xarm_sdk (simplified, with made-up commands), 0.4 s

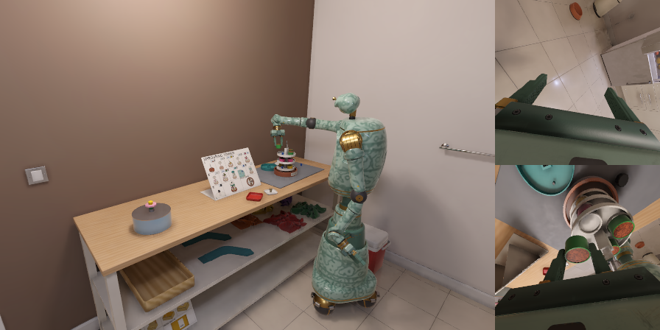R 573 -316 1110, -18 30 -94, -86 -51 0, 43. L -77 325 589, -76 26 -60, -18 80 57, 110. Base. Camera 128 1799 1621, 31 -90 -30, -95 -32 0
right.set_servo_cartesian([572.8, -316.4, 1110.4, 179.9, 20.4, -59.3])
right.set_gripper_position(331)
left.set_servo_cartesian([-77.0, 325.5, 588.5, 136.4, -34.0, -139.6])
left.set_gripper_position(850)
base.move(0.0, 0.0, 0.0)

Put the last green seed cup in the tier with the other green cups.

right.set_servo_cartesian([548.6, -340.4, 1094.7, 179.6, 20.2, -48.4])
right.set_gripper_position(309)
